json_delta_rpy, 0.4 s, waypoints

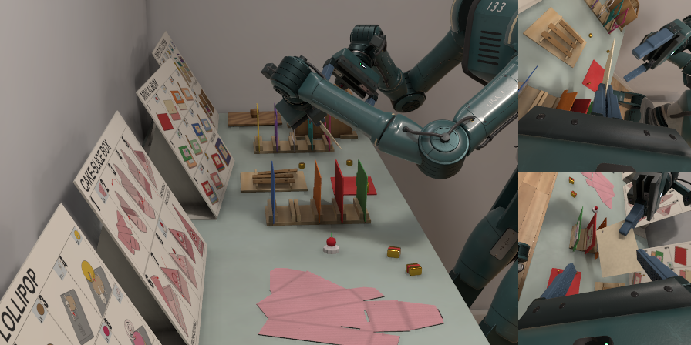R 414 -32 197, 35 73 -58, 75 15 64, 110. L 476 63 191, -31 -77 -56, -80 -11 59, 1. Base. Camera 644 1780 597, -3 -96 -29, -100 3 -2

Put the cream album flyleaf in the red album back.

{"right": {"position": {"x": 0.0, "y": 0.1, "z": 0.1}}, "left": {"position": {"x": -18.2, "y": -33.4, "z": -5.6}, "rotation": {"roll": -0.8, "pitch": 12.4, "yaw": 2.8}, "grip": 0.00}, "base": {"forward": -0.2, "left": -0.1, "turn_left": 0.0}}
